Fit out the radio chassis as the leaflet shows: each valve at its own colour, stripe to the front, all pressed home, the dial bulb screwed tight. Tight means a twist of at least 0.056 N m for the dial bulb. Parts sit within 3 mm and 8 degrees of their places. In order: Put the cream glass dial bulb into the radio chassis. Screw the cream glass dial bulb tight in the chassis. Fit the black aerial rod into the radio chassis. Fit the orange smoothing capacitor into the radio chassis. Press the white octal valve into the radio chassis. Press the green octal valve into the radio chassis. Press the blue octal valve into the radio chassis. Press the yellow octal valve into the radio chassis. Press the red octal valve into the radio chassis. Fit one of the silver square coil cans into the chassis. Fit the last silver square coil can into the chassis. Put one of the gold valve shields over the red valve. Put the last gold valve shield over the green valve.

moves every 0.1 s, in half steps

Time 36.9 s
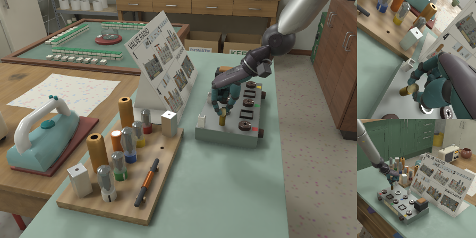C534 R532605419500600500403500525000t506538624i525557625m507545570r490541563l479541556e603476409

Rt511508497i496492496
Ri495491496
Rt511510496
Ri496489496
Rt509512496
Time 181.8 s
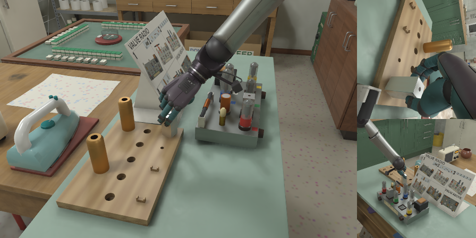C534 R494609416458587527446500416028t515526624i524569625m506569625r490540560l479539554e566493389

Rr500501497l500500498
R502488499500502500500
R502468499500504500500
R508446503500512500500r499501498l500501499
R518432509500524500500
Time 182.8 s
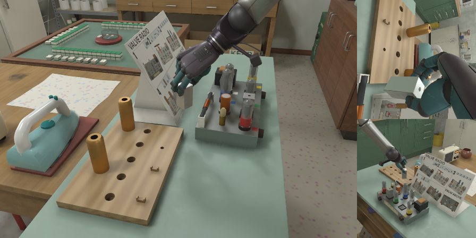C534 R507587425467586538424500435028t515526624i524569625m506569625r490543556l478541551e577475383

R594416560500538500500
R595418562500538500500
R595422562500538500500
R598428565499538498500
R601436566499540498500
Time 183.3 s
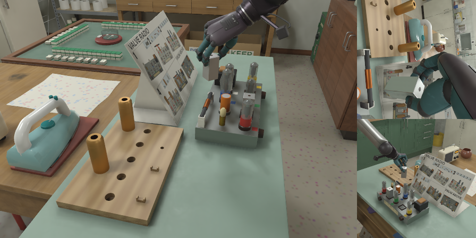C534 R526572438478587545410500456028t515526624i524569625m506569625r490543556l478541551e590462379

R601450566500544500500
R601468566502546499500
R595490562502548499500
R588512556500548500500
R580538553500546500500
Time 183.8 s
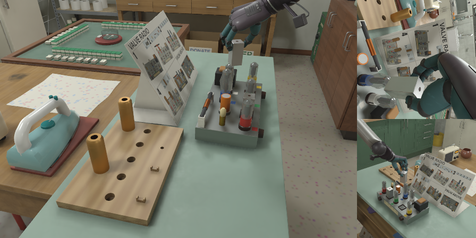C534 R545568451493587550401500487028t515526624i524569625m506569625r490543556l478541551e598457376

R574564550500544500500
R569586545500540500500
R568600543502538499500
R560600540502536499500
R547590531502536499500
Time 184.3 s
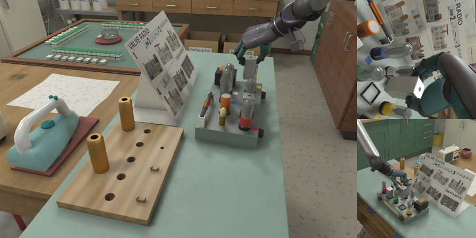C534 R559586460507587549401500515028t515526624i524569625m506569625r490543556l478541551e590465384

R532576521502532499500
R518562509502522499500
R508544503502514499500
R504526500
hold
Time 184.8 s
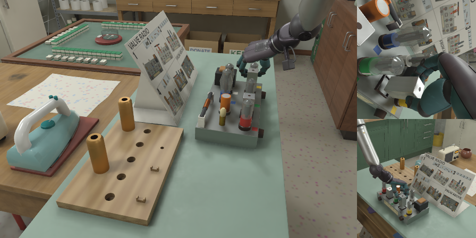C534 R562597462514586549404500527028t515526624i524569625m506569625r490543556l478541551e579475387

hold
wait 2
R501504497500498500500
R499512498
R499516498
R500516500
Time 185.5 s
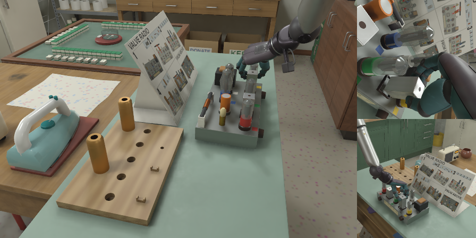C534 R562598462514586549404500527028t515526624i524569625m506569625r490543556l478541551e578477388

R502512499
R502510499
R502510499
R502508499
R501506497
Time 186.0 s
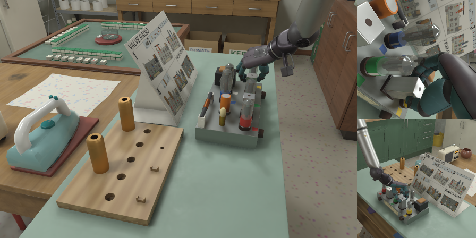C534 R562601462514586549404500527028t515526624i524569625m506569625r490543556l478541551e577479389

hold
hold
R502498499
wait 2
R502500499
R502504499
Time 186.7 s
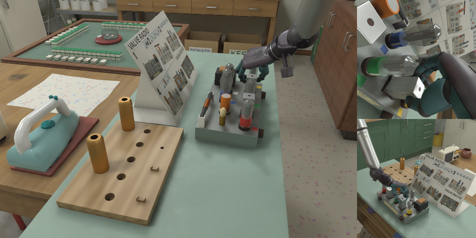C534 R562601462514586549404500527028t515526624i524569625m506569625r490543556l478541551e576479389

R502508499
R502510499
R502512499
R502514499
R502518499t504527491l500501500
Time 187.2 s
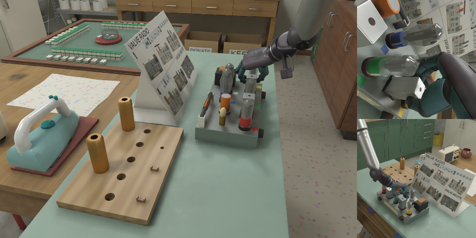C534 R562602462513586549404499527028t514525624i524568625m506569625r490543556l478541551e576480389

R504520498
R504520498
hold
R502518499
hold
R502518499497498499500
hold
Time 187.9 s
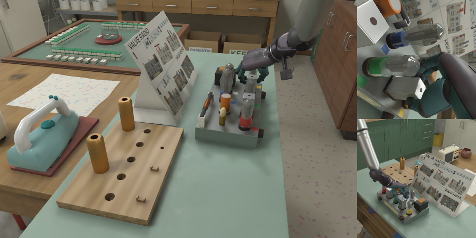C534 R562603462513586549404499527028t513525624i524568624m506568624r490543556l478542551e575481389

hold
hold
R502508499
R502500499
R502496499
R502492499
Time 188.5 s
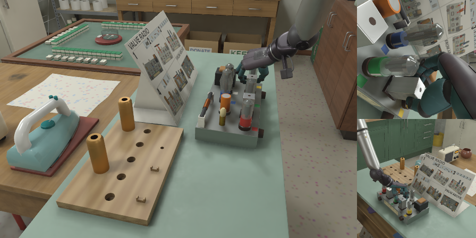C534 R562602462513586549404500527028t514525624i524568625m506568625r490543556l478542551e576480389

hold
hold
Rt502528491
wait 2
R501498497
Rt501521494i498490498m499490497
R501500497t500507498i499497499m500497499
Rt500499500i500501500m500501500
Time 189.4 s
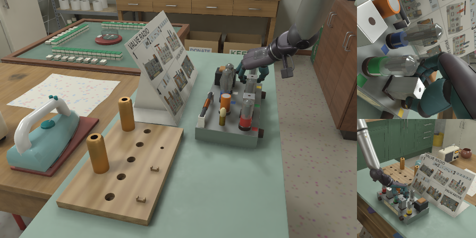C534 R562602462513586549404500526030t514524624i524569625m506569625r490543556l478542551e576479390

Rt500497500i501503500m500503500
Rt500496500i501505500m500505500
Rt501493500i500508500m500507500r500498504l501498502
Rt501495500i499505500r500499503l500499503
Rr500498507l501498506
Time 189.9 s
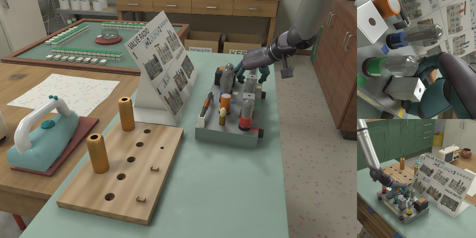C534 R561602462513586549404500526045t515517624i524576625m506576625r490542559l478540553e576480389

Rr500500504l500499504
Rr500500504l500500502
Rr500500502l500500502
Rt500501500r500500502l501499503
Rr500500502
Rr500499501
Rr500499501
R502488499
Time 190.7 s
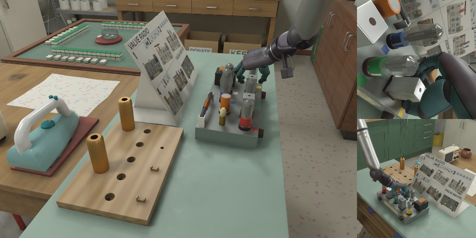C534 R562602462513586548404500526044t515517624i524576625m506577625r490540566l479538559e576480389

R502470499
R501444497502498499500t500496500i500504500m500504500
R497418493503492501500
R481406478504486500500
R458404458504484500500
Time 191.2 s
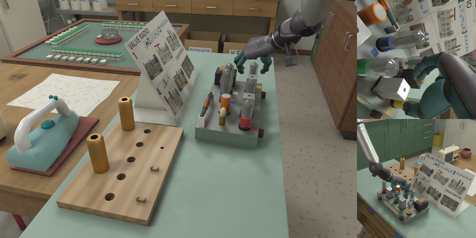C534 R561591461511586550403500523051t515514624i524580625m506581625r490540566l479538560e583471385

R434412438506482499500
R419422425504482500500
R408436419504482500500
R398450422506480499500
R388468429506480499500
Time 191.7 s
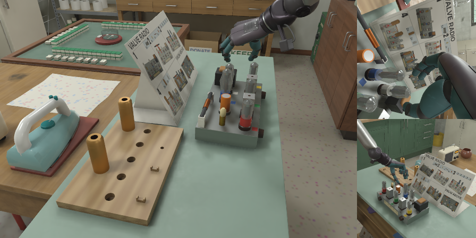C534 R544576448505584554401499511052t515513624i524580625m506581625r490540566l479538560e589460371

R380482436506480499500
R375494443505482502500
R374504450505482502500
R372512456504484500500
R369518459504484500500
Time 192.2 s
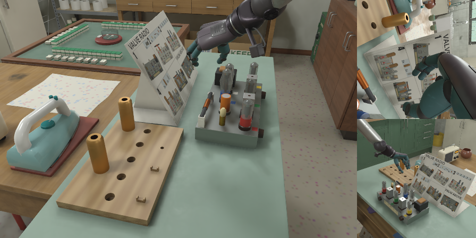C534 R519575437498582558400499498052t515513624i524580625m506581625r490540566l479538560e581464365

R367524465504484500500
R369528468505484502500
R368530471505484502500
R370532472505484502500
R368532471505484502500
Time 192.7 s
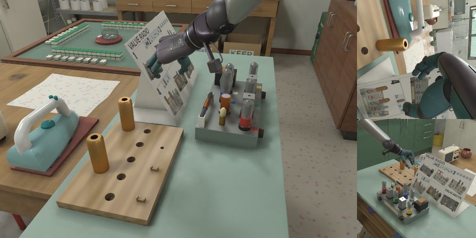C534 R491581430492580560401500487052t515513624i524580625m506581625r490540566l479538560e569475365

R370534472505486502500
R373534473504486500500
R378534475504486500500
R401534482503486503500
R433534489503488503500
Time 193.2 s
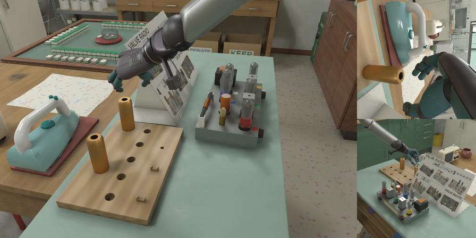C534 R468587425487578561402501478052t515513624i524580625m506581625r490540566l479538560e560489371

R466528494503490503500
hold
R497506499
hold
hold
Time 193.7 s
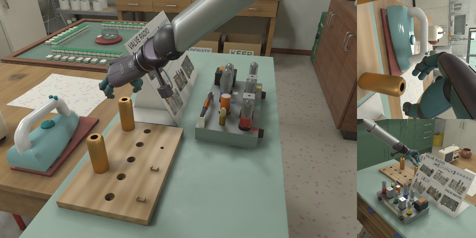C534 R461592424483577562404500473052t515513624i524580625m506581625r490540566l479538560e558494372

hold
R503516501
R503532501497500499500
R503548501
R503550501t500502500
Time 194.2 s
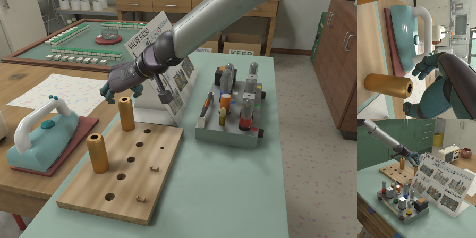C534 R461597424483578561404500473052t515513624i524580625m506581625r490540566l479538560e557497372

R503548501t500506500i500497500m500497500r500500499l500501499
R502538499t500501500i500500501m500499500r500500501l500501500
R502524499i500499500m500499500r500500501
hold
hold
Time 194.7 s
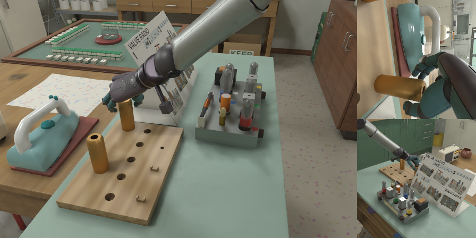C534 R461603424483578561404500473049t515515624i524579625m506579625r490540567l479539559e554502371

Rt500505500i500495500m500495500
Rt500505500
Ri500496500m500495500
Rt500504500i500496500m500495500
Ri500496500m500495500
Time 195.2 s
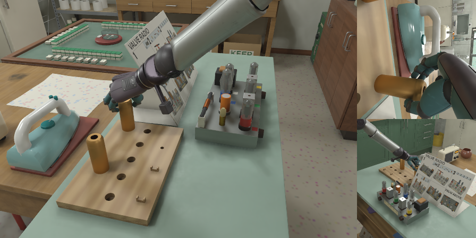C534 R461603424483578561404500473038t515520624i524573625m506573625r490540567l479539559e554502371

Rt500499500i500496500m500498500
Rt500506499i500498500m500498499r500500499
Rt501518496i499494498m500493497r500500497l500500498
Rt502529492i499489497m500488496
Rt503529491i498487496m499487495r500500497l501500497
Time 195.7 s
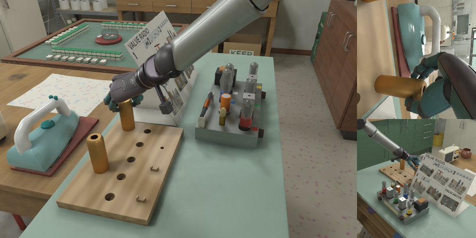C534 R461603424483578561404500473034t515522624i524572625m507571625r490540564l478539558e554502371

Rt503529491i498485496m499485495r500500497
Rr500500497l501501498
Rr500500497l500500498
Rr500500497l500500498
hold
Rr500501497l500501498
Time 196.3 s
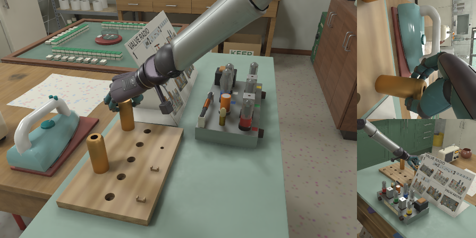C534 R461603424483578561404500473034t515522624i523572625m506571625r490540559l479540553e554502371

hold
R504488500500498500500
R506470499t502529491r499501499l500501498
R528452498500496500500
R565444492500492500500e531426486
R598444488500490500500r500502499e538410472
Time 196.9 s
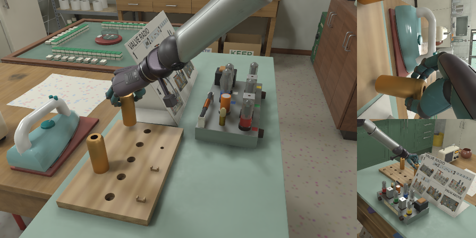C534 R464597424482577561404500471034t515522624i523572625m506571625r490541557l478542551e557496371

R622448483500490500500
R634450484497492499500
R638452485497492499500
R641454486497490499500
R640454484499490498500
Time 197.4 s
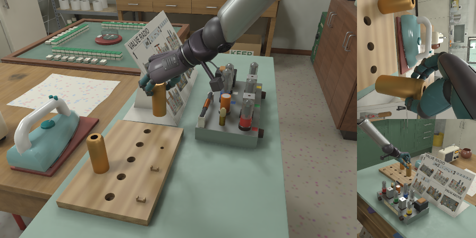C534 R489587421478578559407500464034t515522624i523572625m506571625r490543556l478542551e567477365

R640454484499490498500
R640454484499490498500
R640454484499490498500
R640454484499488498500
R640454484497490499500
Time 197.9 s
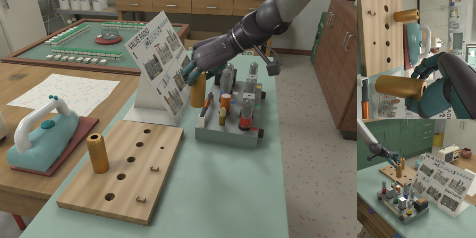C534 R517578417474578557409500458034t515522624i523572625m506571625r490543556l478542551e584462364

R640456484497490499500
R638458485497490499500
R634460484499490498500
R612472486499492498500
R579492490499492498500
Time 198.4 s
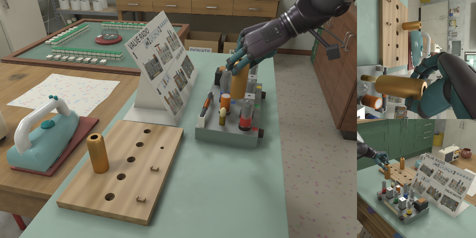C534 R543570414470578554413500451034t515522624i523572625m506571625r490543556l478542551e603451363

R547506496
R522508499
hold
hold
hold
hold
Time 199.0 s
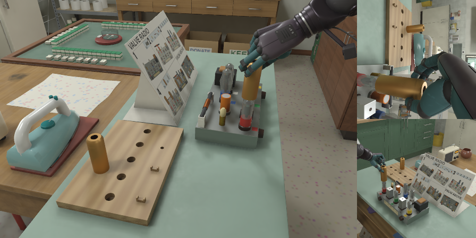C534 R549571413469579553414501449034t515522624i523572625m506571625r490543556l478542551e604451364

R503516501498500501500
R500534500497500499500
R500560500e430536530
R500576500e415550539
R502582499e412558543
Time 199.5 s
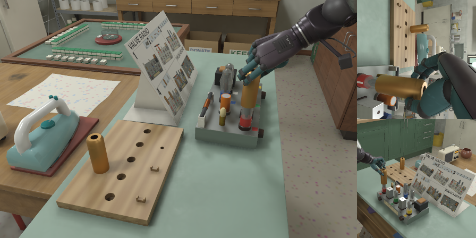C534 R548578413469580552414500449034t515522624i523572625m506571625r490543556l478542551e596455368

R503576501e423558542
R503564501
R504552500
R504534498
hold
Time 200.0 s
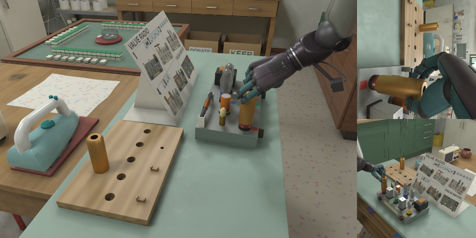C534 R549591413470580552414501449034t515522624i523572625m506571625r490543556l478542551e583465375

R502506499
R502502499
hold
hold
R502500499
R500502500
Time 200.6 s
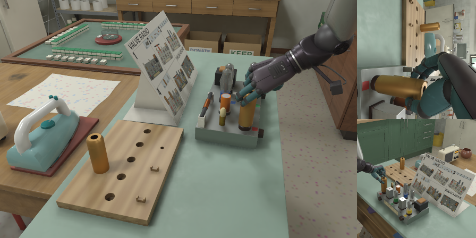C534 R549592413470580552414500449034t515522624i523572625m506571625r490543556l478542551e582466375

R500506500
R500510500
R502512499
R502512499
hold
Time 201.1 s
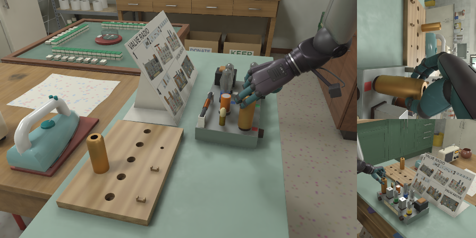C534 R548594413470579552414500449034t515522624i523572625m506571625r490543556l478542551e581468376

hold
hold
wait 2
R502504499
R502508499
R502512499
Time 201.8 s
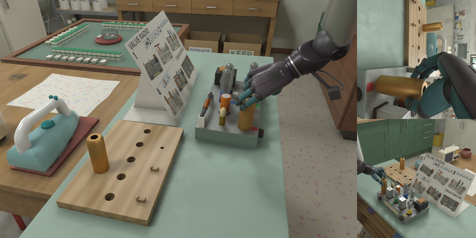C534 R548596413470580552414501449034t515522624i523572625m506571625r490543556l478542551e580469377

R503514501
R503514501
R503518501
R503522501
R504524500
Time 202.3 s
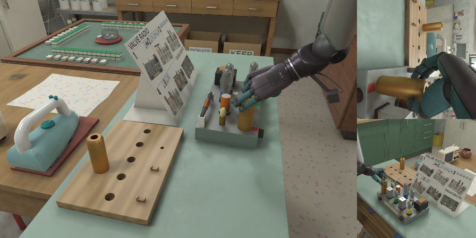C534 R548597413469579553414500449033t512522624i523571624m505571625r490543556l478542551e578471378

R504522500
hold
hold
hold
hold
R503508501
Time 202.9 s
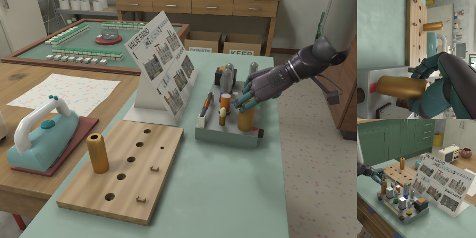C534 R548598413469579553414500450033t510522624i523571624m505570624r490543556l478542551e577471378

R503500501
R503496501
R503494501
hold
R502496499
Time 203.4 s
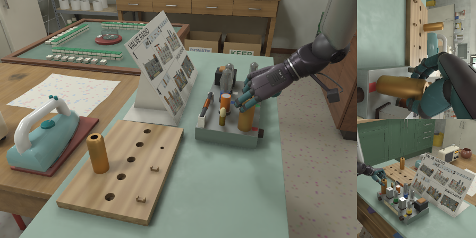C534 R548597413470580552414500449034t513522624i523571624m506571625r490543556l478542551e578470378

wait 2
R502498499
Rt502522494i499490498m500489497
Rt501508499i500496500m500496499
Rt500499500i500501500m500501500
Rt500497500i500503500m500503500
Rt500496500i500505500m500505500
Rt501491500i500510500m500509500r500498503l500499504
Rt502493500i500506500m500507500r500497504l500499503
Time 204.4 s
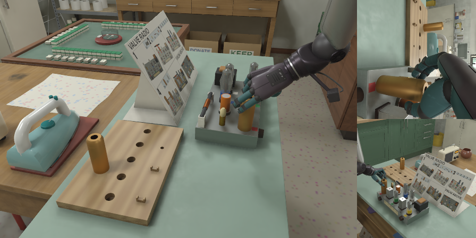C534 R548597413470579552414500449050t513514624i524580625m506579625r490542558l478541553e578470378

Rt502496500r500499505l501498506
Rt501500500r500499503l500499503
Rl500500503
Rr500500502l500500502
Rr500500502
Rr500500502
Rr500500502l501500501
Rr500500502
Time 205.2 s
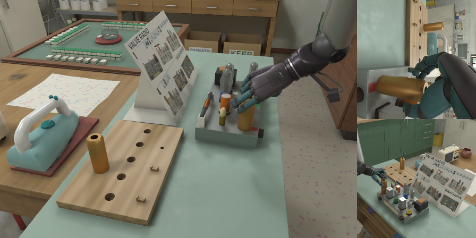C534 R548597413470580552414501449053t514513624i524581625m506581625r490540565l479539559e578470378

Rr500500502
Rl500500501
R502490499
R503470501
R503444501
R502418499
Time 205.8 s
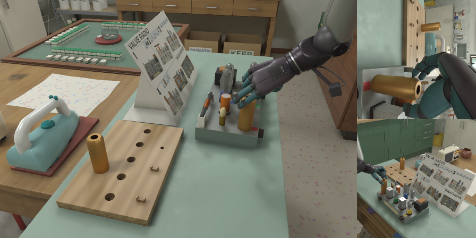C534 R548592413470580552414500449053t514513624i524581625m506581625r490540566l478539560e582467376

R481412493501502502500
R447420480
R411442469501504502500
R384468459
R373490453
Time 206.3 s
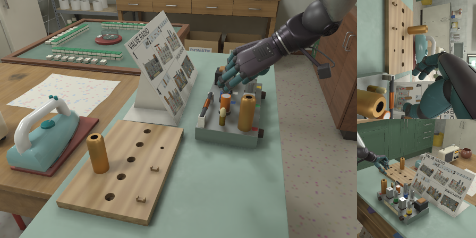C534 R534579409470579553413500451053t514513624i524581625m506581625r490540566l478539560e591457365

R367504451501502502500
R366512449501504502500
R366514449
R366514449
R366514449501502502500
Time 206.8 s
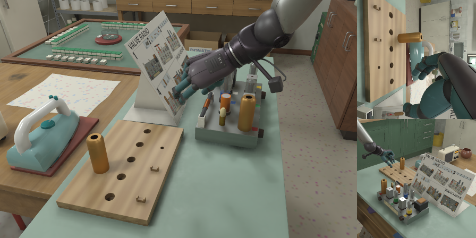C534 R507582399471579554412500453053t514513624i524581625m506581625r490540566l478539560e581463358

R365514452503502501500
R366514449503502501500
R365514452501502502500
R367512451501504502500
R366514454
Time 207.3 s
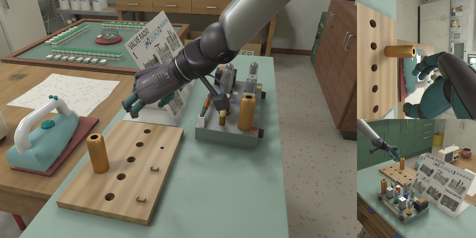C534 R479585390472578556411500455053t514513624i524581625m506581625r490540566l478539560e569473352

R367514451
R368514453502502504500
R374514457
R395518463
R427524474501502502500
